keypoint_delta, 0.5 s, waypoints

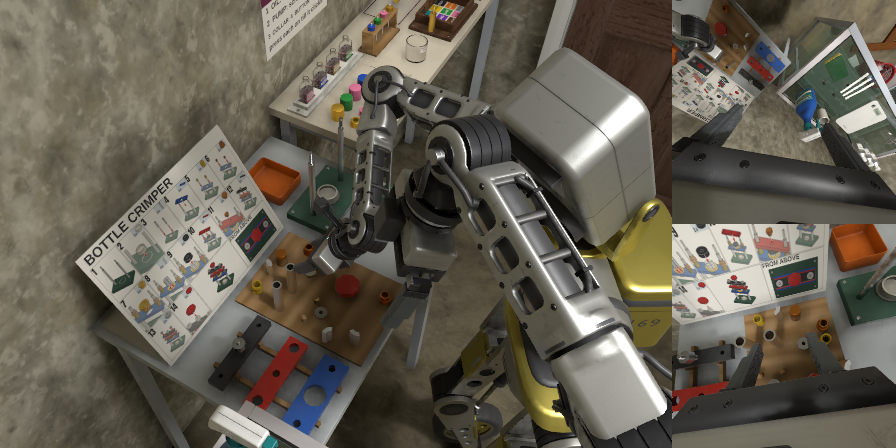R -59 1042 761, -56 77 32, 50 0 87, 62. L 59 603 415, -29 96 0, 3 1 -100, 110. Base. Camera 1953, 0 78 63, 100 0 0

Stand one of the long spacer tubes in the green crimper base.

R493502476500499500500499500 L500500500 B500500500
